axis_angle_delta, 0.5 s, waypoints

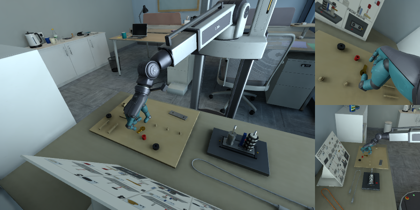R 737 -189 31, 3 12 -99, 97 -25 0, 24, tips 16 18 106, 16 78 105, 7 36 87, -9 31 78, -18 32 70. Base. Camera 1068 87 443, -70 -40 -59, -46 89 -6

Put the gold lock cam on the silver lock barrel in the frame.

position: 0.1 -0.1 -2.4; rotation: -0.04 -0.04 1.00 1.0; gripper: 2.3; thumb: 0.0 0.0 0.0; index: 0.0 0.0 0.0; middle: 0.0 0.0 0.0; ring: 0.0 0.0 -0.1; little: 0.0 0.0 0.1
base: 0.0 0.0 0.0
